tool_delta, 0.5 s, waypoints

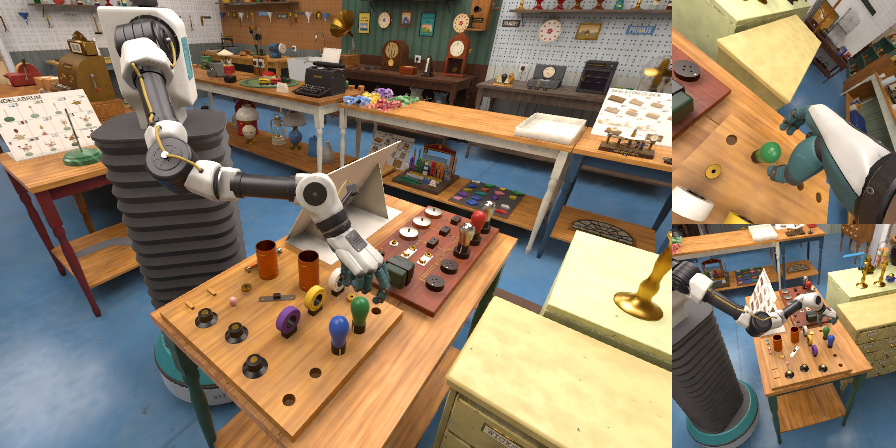R 62 480 542, 0 100 0, 82 0 -57, 59, tips 15 10 124, 23 84 125, 6 84 125, -10 40 66, -21 39 59. Base. Camera 597, 1 51 86, 100 -1 0

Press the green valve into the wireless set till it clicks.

R498501542500500500501t500500500i500500500m500500500r500500500l499500500 B499500499
